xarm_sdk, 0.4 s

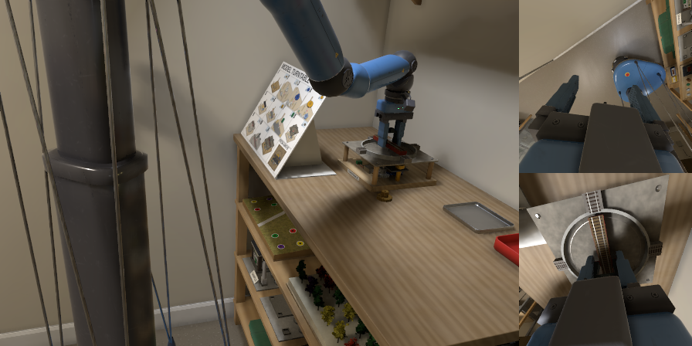R 597 -424 963, 0 0 -100, 64 -77 0, 39. L 338 416 974, 0 0 -100, 0 -100 0, 94. Base. Camera -678 -551 1367, 85 36 -39, 40 -92 4
right.set_servo_cartesian([597.0, -424.0, 963.3, -180.0, 0.1, 40.0])
right.set_gripper_position(351)
left.set_servo_cartesian([338.0, 416.2, 974.0, -179.9, 0.0, 0.0])
left.set_gripper_position(850)
base.move(0.0, 0.0, 0.0)

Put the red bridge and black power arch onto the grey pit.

right.set_servo_cartesian([597.9, -423.3, 956.0, -180.6, 0.4, 40.5])
right.set_gripper_position(261)
left.set_servo_cartesian([337.8, 416.3, 974.1, -179.9, 0.0, 0.0])
base.move(-0.1, 0.0, 0.0)
